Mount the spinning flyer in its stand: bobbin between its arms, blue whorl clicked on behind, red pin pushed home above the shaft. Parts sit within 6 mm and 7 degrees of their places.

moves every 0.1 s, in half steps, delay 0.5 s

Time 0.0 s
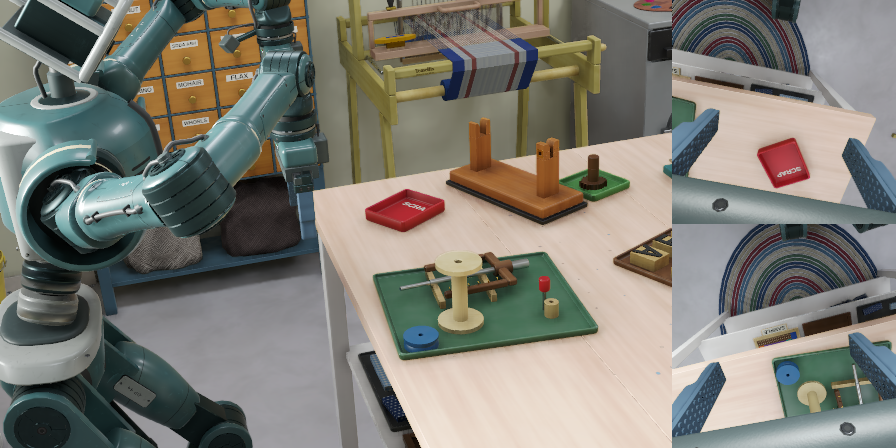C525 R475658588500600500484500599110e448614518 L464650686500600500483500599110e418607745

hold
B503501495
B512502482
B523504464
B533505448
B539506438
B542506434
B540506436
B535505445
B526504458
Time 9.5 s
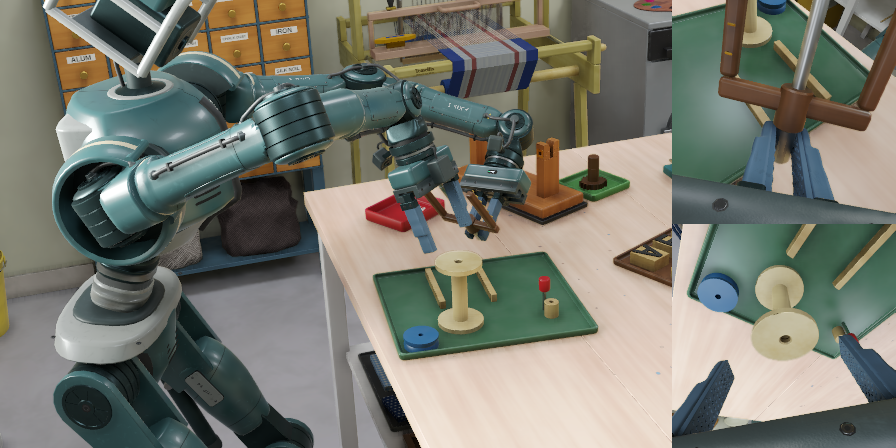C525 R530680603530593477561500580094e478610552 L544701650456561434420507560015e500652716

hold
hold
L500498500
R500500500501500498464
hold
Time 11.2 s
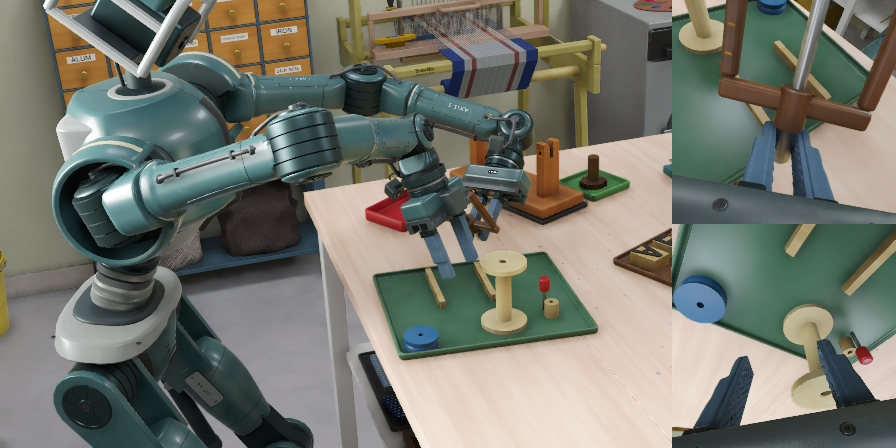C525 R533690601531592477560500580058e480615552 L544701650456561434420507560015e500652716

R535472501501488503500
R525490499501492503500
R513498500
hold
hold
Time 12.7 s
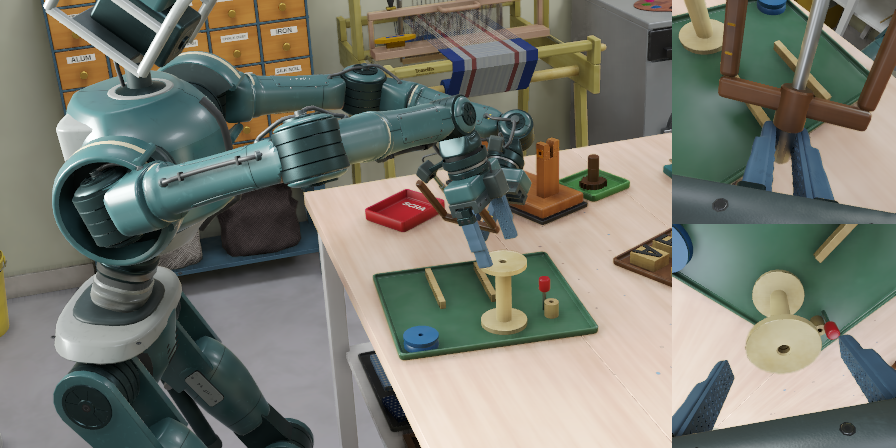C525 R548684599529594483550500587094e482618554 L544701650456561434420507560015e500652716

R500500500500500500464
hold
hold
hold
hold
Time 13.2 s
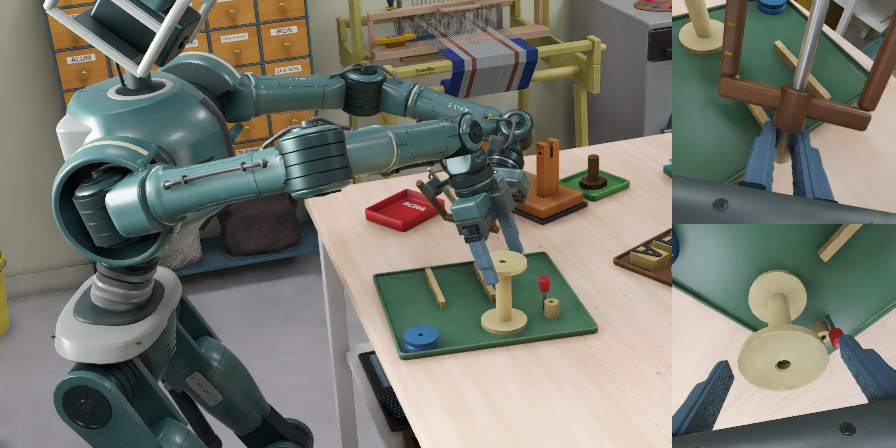C525 R549690598529594483550500587094e483622554 L544701650456561434420507560015e500652716

hold
hold
hold
R500496500e497490501
R498488499
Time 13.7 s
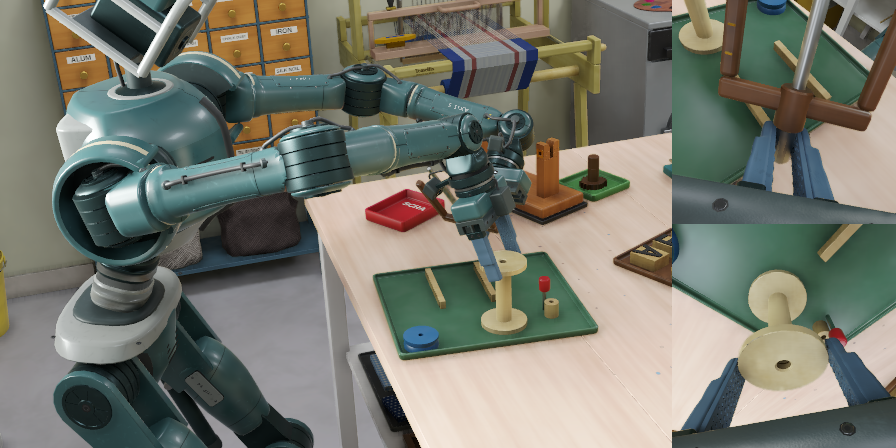C525 R549690598529594483550500587071e483622554 L544701650456561434420507560015e500652716

R497472501503500499500
R493460502503500497500
R486442504508500494500
R475432505514502490500
R462422509517502484500
R450418512520502483500
R440416513522502484500
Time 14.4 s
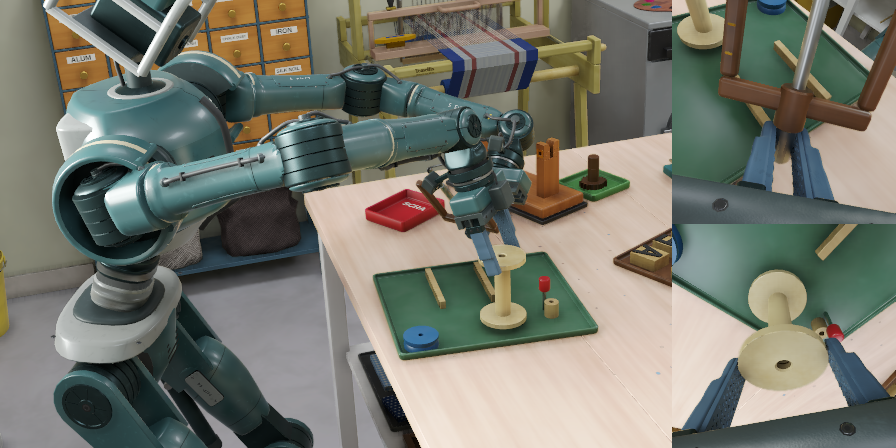C525 R549685598530594485549498587071e482618553 L544701650456561434420507560015e500652716

R435418513522502482500
R431420514522502482500
R428422515524502482500e443470453
R430426516524504482500
R435430515524504482500
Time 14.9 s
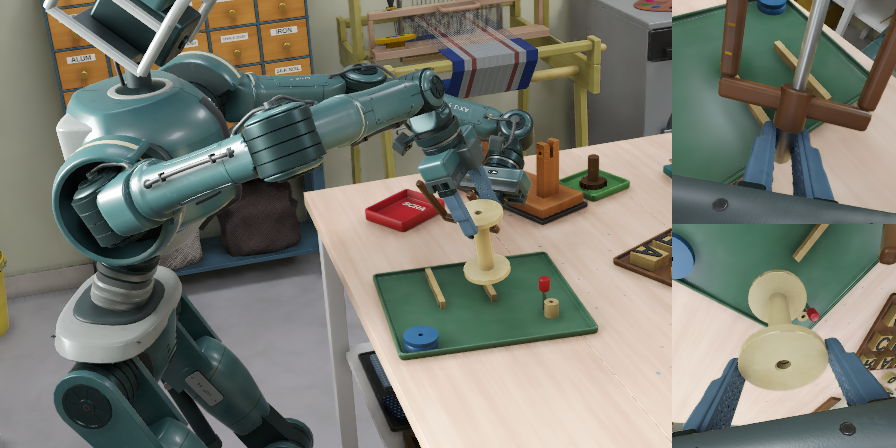C525 R540667601541591497549480585071e475610543 L544701650456561434420507560015e500652716

R445440514522502482500
R457454512519502485500
R472470508514502490500
R486482506509500492500
R495492503506500495500
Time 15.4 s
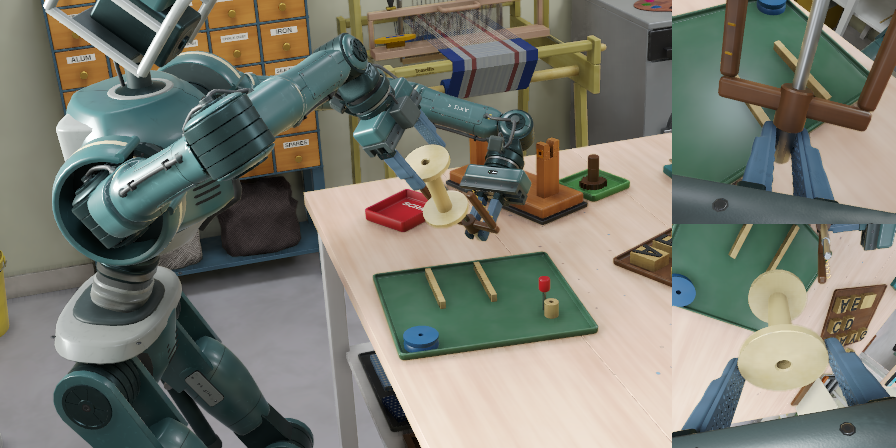C525 R521646605556581515546455576071e460603530 L543701650456561434420507560015e500652716

hold
hold
hold
R501500509
R504500522
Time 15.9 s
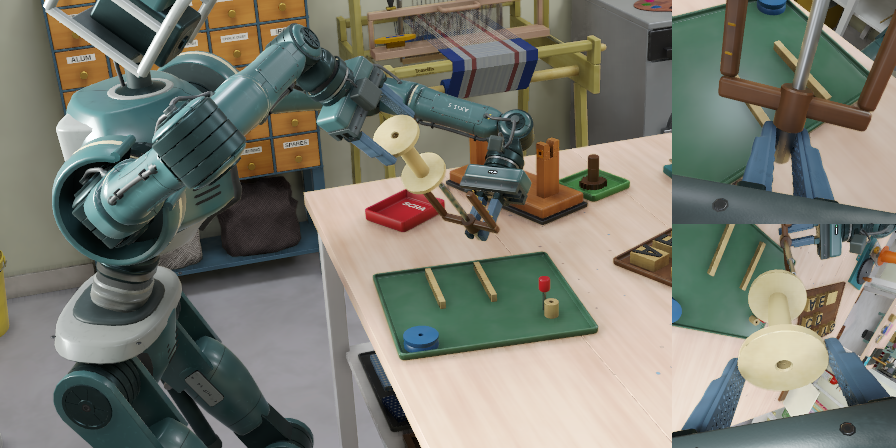C525 R513637607565572525541439568071e452601523 L544701650456561434420507560015e500652716

R506502533
R510504536
R509508532e519488527
R507512523e512492521
R508512515
R508512509
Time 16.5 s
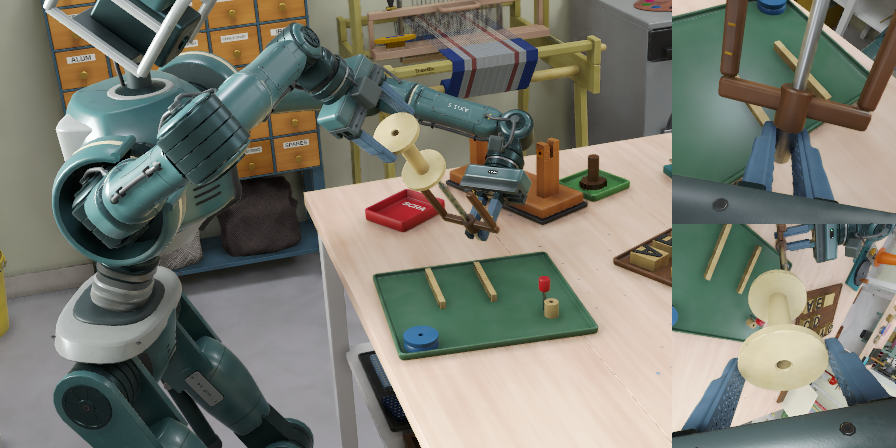C525 R514637610565572525541439568071e454601525 L544701650456561434420507560015e500652716

R505510506
R503506503
hold
hold
hold
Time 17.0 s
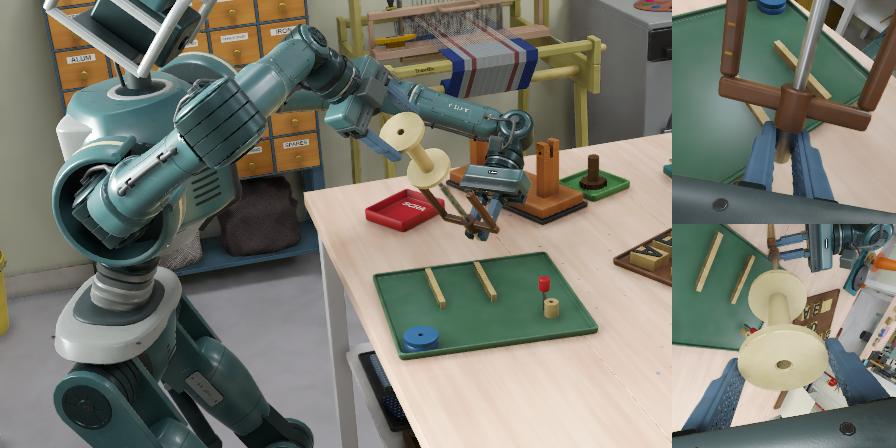C525 R516640617565572525541439568071e458599531 L543701650456561434420507560015e500652716

R503508505
R509520511
R520538523
R528550532
R530560537
R532564537
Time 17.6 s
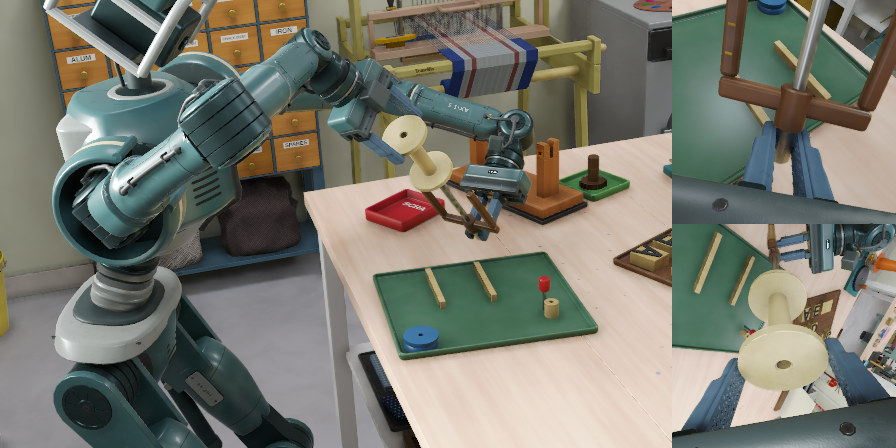C525 R517641617565572525541439568071e460599532 L544701650456561434420507560015e500652716

R534566540
R534564538e539526543
R529558534e533524542
R525550529501500498517
R517534520
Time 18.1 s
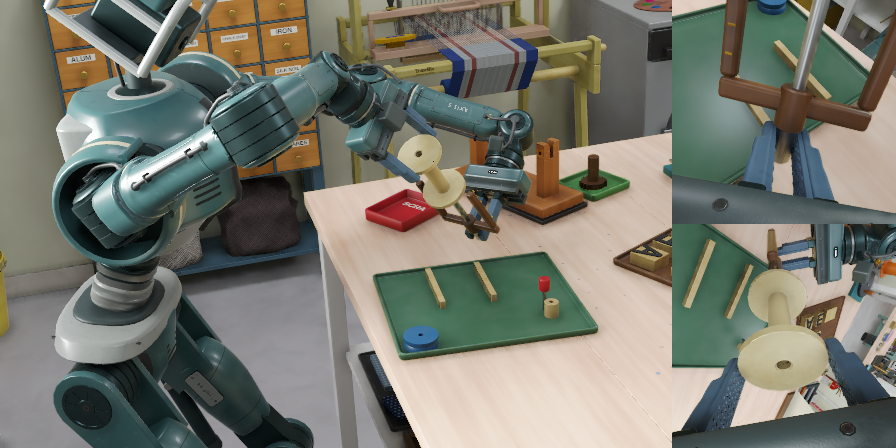C525 R523653625565572525541439568071e467603538 L544701650456561434420507560015e500652716

R510520514
R505510506
hold
hold
hold
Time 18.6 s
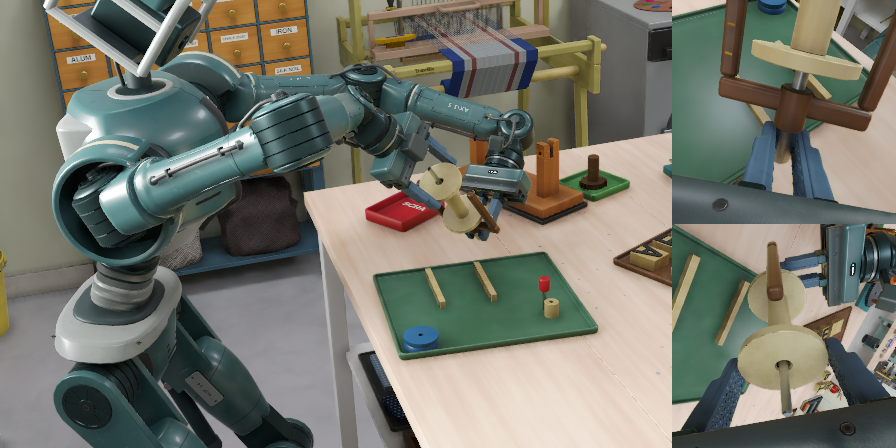C525 R531669634565571525540439568076e477610549 L544701650456561434420507560015e500652716

hold
R497494497
R492484491
R484470483
R479460474499500502475
R471454466
R467456456495502503500
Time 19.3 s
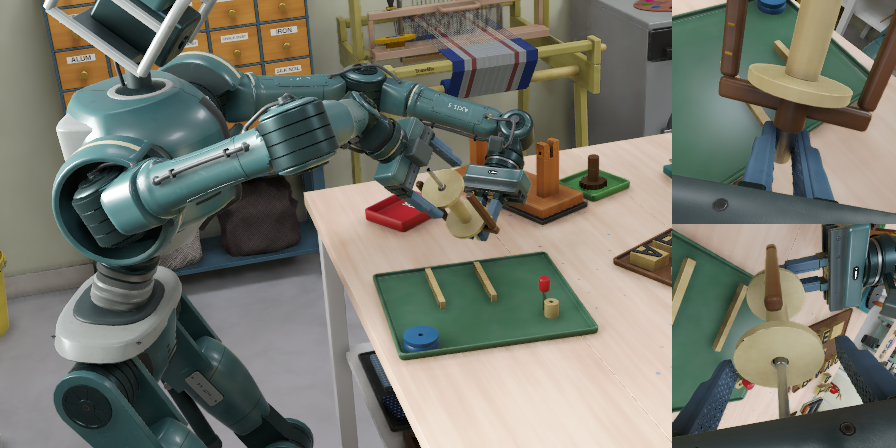C525 R532671635565571525540439568088e479612551 L544701650456562434420507560015e500652716

R466474448489504503500
R466498441484508505500e470474476
R468526434476512509500
R471548430472512510500
R471568430469514511500
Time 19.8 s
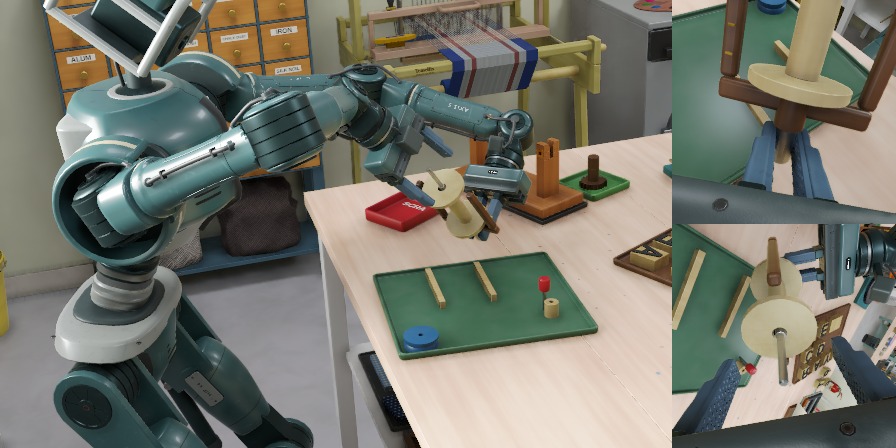C525 R527662628565572525541440568073e472606543 L544701650456562434420507560015e500652716

R472576435469514511500
R474582442469514513500
R478584449469514511500
R481584454469514511500e533518544
R481578461469514511500
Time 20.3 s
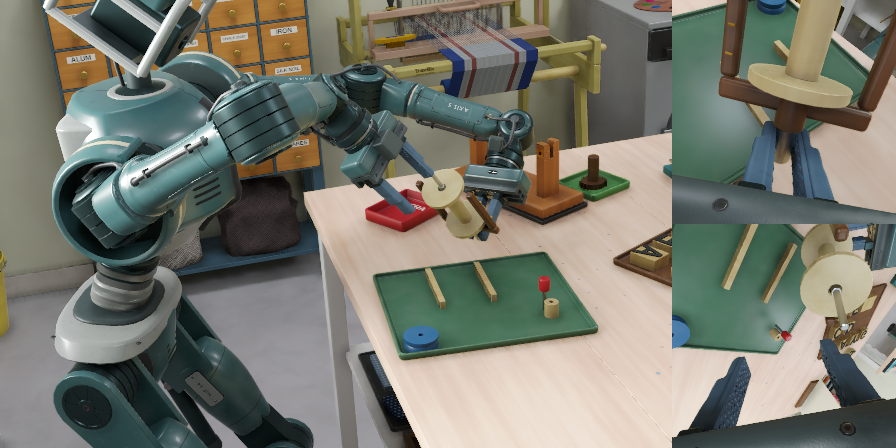C525 R519665613562578508549454574063e468602539 L543701650456562434420507560015e500652716

R485566468474512511500
R489554476479510508500
R493538483486506506500
R495522490491504503500
hold
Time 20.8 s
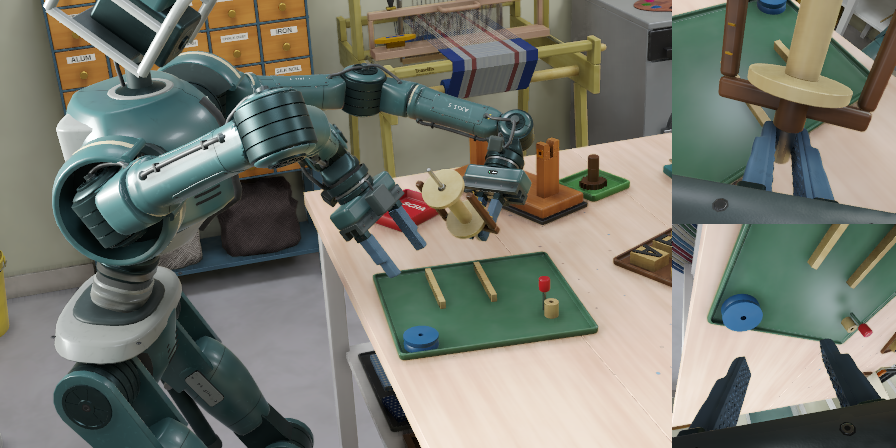C525 R512688597551582474563485576063e475608548 L544701650456562434420507560015e500652716

hold
hold
hold
R506510495
R511520491
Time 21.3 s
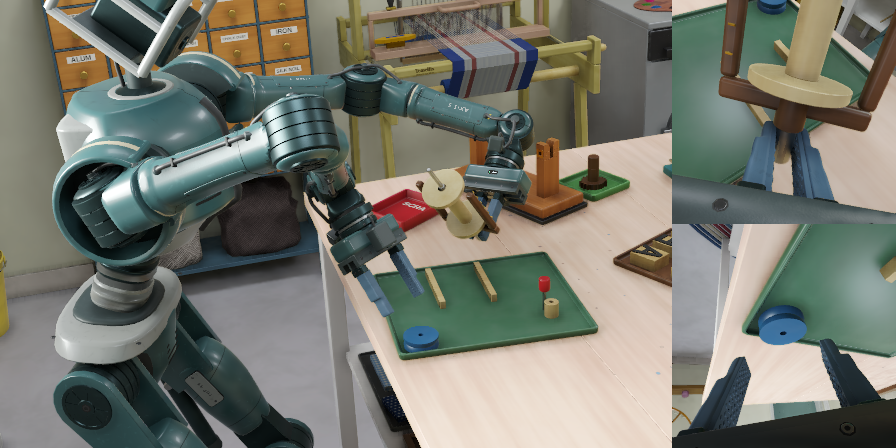C525 R509699592544580459569500572063e480612554 L544701650456562434420507560015e500652716

R519534485
R524544482
R526544485
R521534488
R513522492500498500500
R508514494
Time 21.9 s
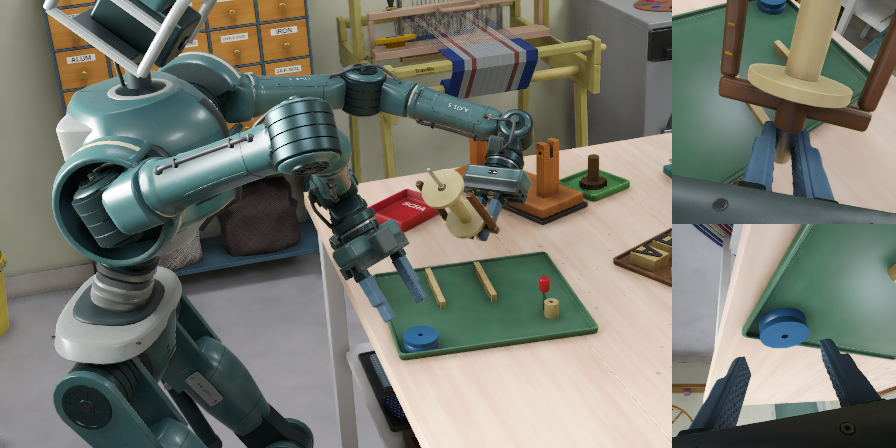C525 R511701591544580459569500572063e480613554 L544701650456562434420507560015e500652716

R503506497
hold
R500500500
R500500500500500500476
hold
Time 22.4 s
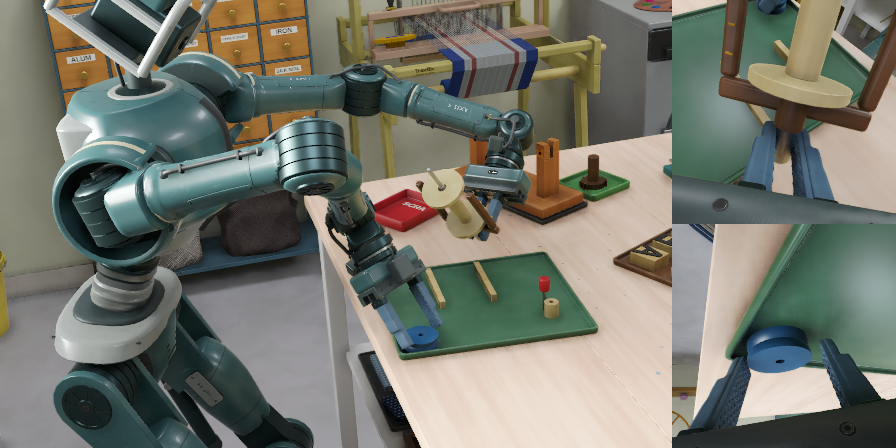C525 R517711587544580459569500573063e482620553 L544701650456562434420507560015e500652716

hold
hold
hold
hold
R500494500
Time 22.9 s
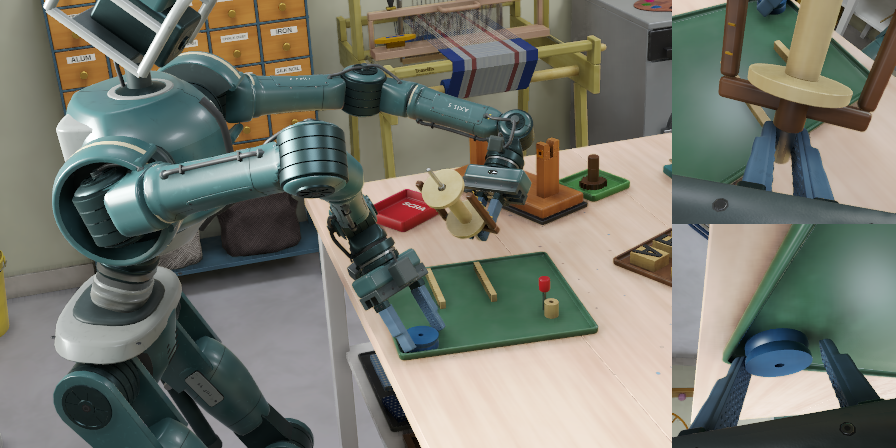C525 R517712587544580459568500573058e482621552 L544701650456562434420507560015e500652716

R500486500
R499472502501502498500
R500458506503502497500
R500438515508504494500
R500422521513506492500e477452487
R501412532519508487500e473450485
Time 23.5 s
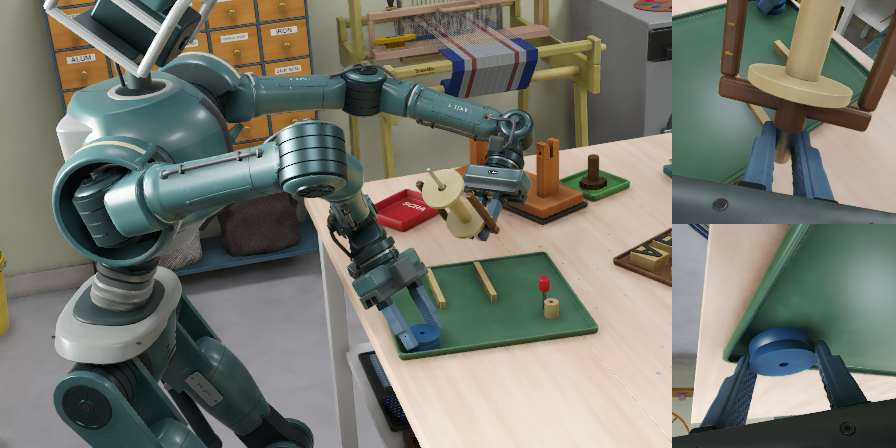C525 R517711587544580459569500573051e482620552 L544701650456562434420507560015e500652716

R501406542524510484500e473454487
R502404549524512484500e475458494
R502402555524512484500e478460504
R502408559524510484500e482464509
R503408564524510482500e485466516
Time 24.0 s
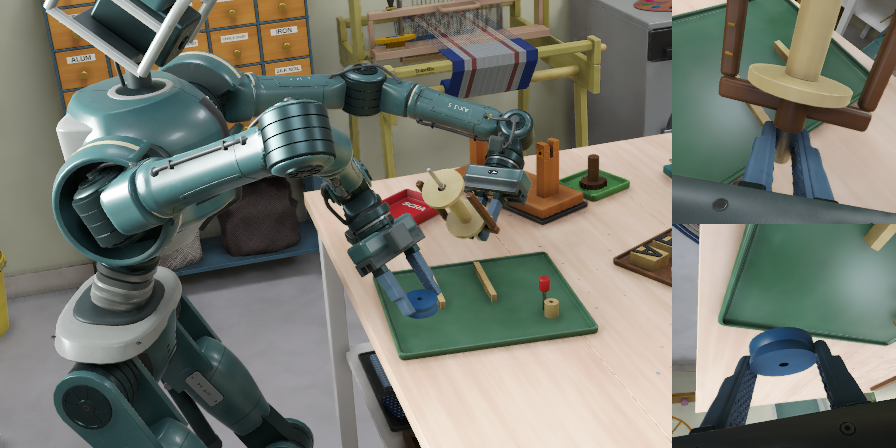C525 R517696591547580463571491570051e478612550 L544701650456562434420507560015e500652716

R507414565526512483500e489470522
R508418568526512483500e490472526
R510430562524510482500
R509446553522510484500
R507464538516506488500
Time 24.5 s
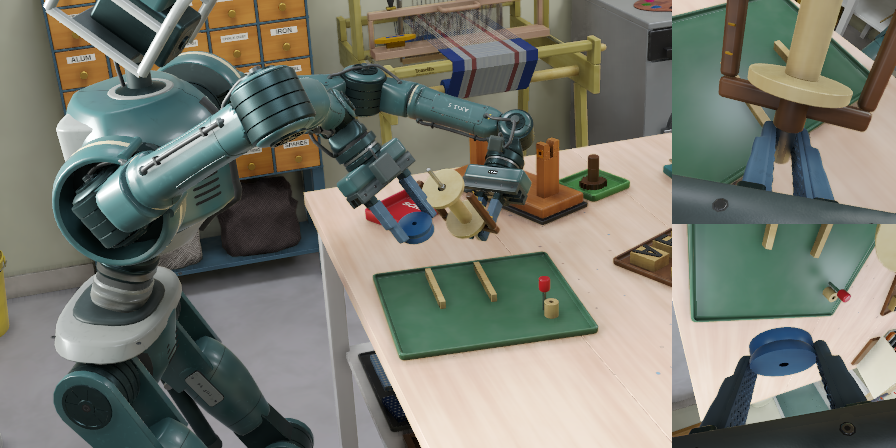C525 R518668607557579477574463556051e471599550 L544701650456562434420507560015e500652716

R505480525511504493500
hold
R501498503
hold
hold
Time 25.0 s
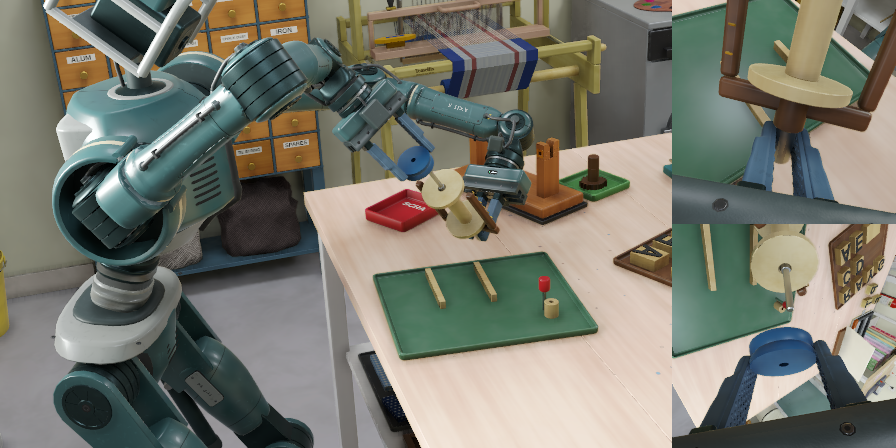C525 R520652621565575487572444540051e470594556 L544701650456562434420507560015e500652716

B500500501
B501505511
B502513528
B503520544
B503523549
B503520542
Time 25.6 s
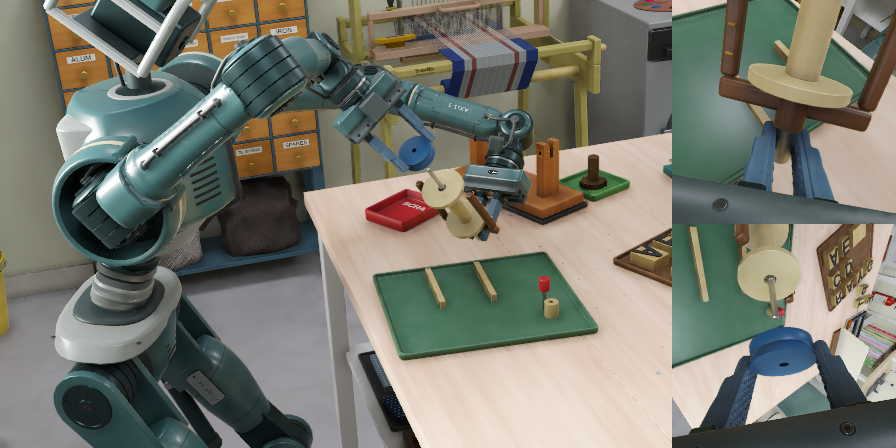C525 R521650623567574488572441537051e470594557 L544701650456562434420507560015e500652716

B502512525
hold
hold
hold
hold
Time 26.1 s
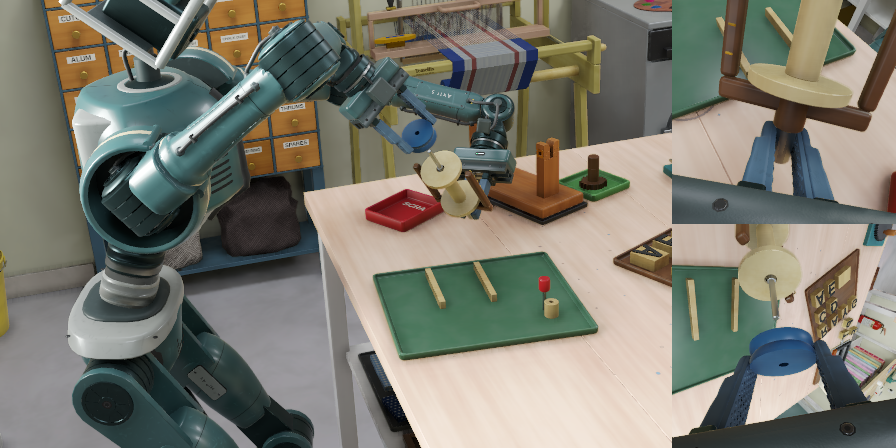C525 R523650648568574497566441547051e482594576 L543701678466561429412507548015e490652738

hold
hold
hold
R503508503
R508518509
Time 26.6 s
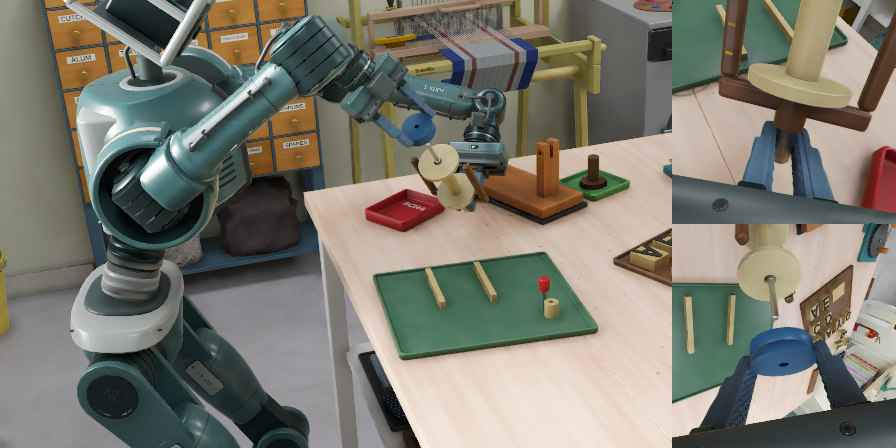C525 R523650650568574499565441548051e484594578 L542701680467562429412507547015e489652739

R513524512 L500500500
R514528515
R510524514
R507520511
R506514508
R502508507
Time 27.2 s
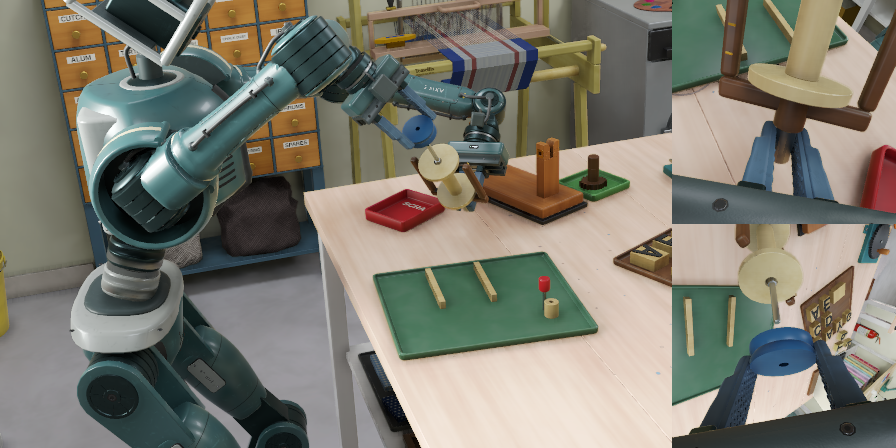C525 R524652651568574499565441548051e484595579 L542701680467562429412507547015e489652739

R501502504
hold
hold
hold
R503506503
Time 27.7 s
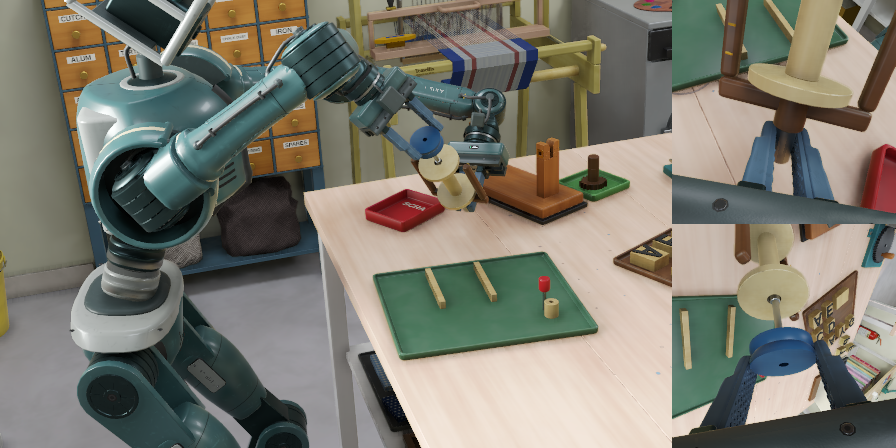C525 R527658654568574499565441548051e487598583 L542701681467562428412507547015e489652739

R506514508
R509526518 L500498500
R514534523 L500496500
R514534523 L499494497
R512530521 L497492497
R508522515 L495490494
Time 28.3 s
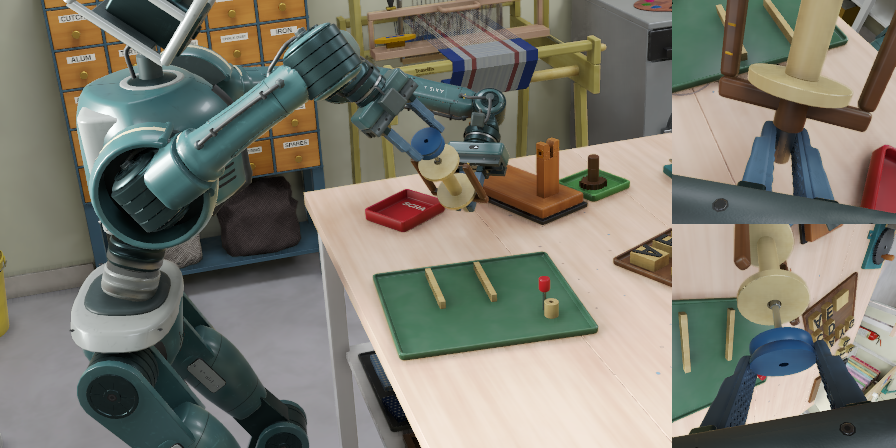C525 R528659656568574499565441548051e488599584 L542701680467561428412507547015e489652739

R507518513 L494488492
R505518510 L494482486
R506518508 L495480484
hold
L493478481
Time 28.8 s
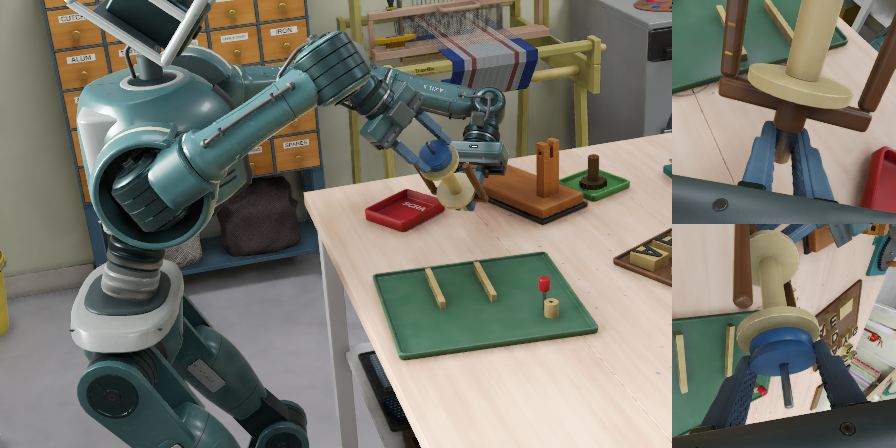C525 R531667661568573498565441548051e490603590 L542701681467562429411506546015e489652740

hold
R503516509
hold
R505518510 L494476479
R505522512 L494474477
R507522513 L493472477
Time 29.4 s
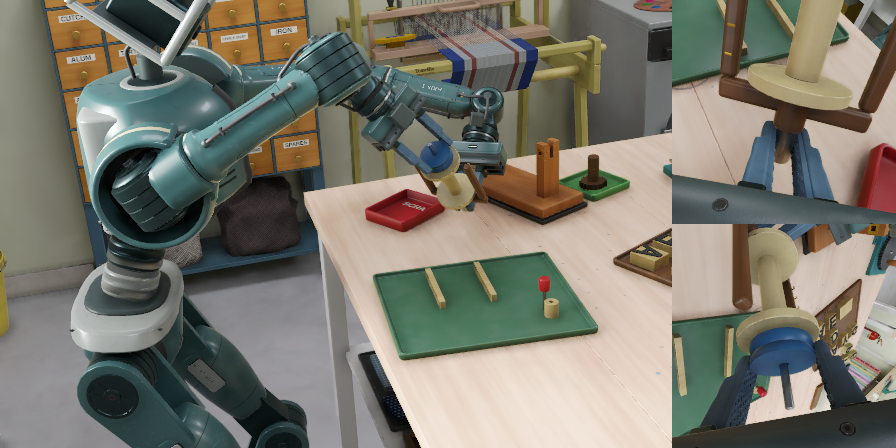C525 R531667661568573497565441548051e490603591 L542701681468563429411506545015e488651741

R507524513 L491470474
hold
hold
hold
R503520509 L494476479
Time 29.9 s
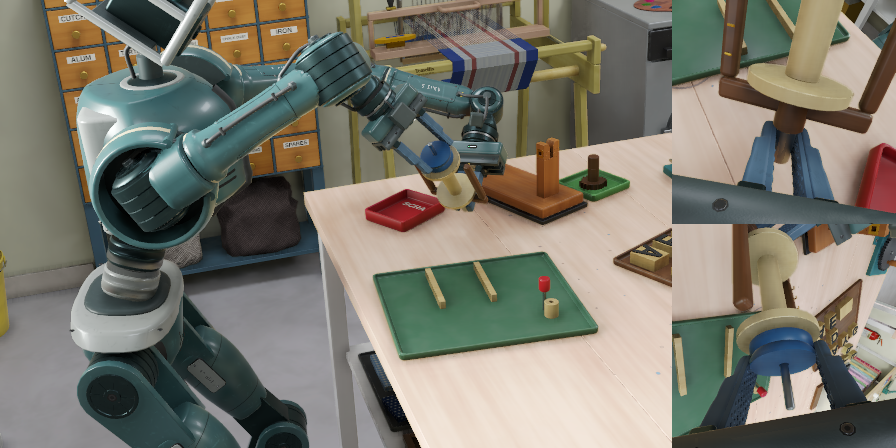C525 R531667661568573497565441548051e490604591 L542701681468564430411505545015e488651741

R502514507 L497482482
R500506500 L500488487
R495498494 L500494494
R494494494 L501496498
R494490494
hold
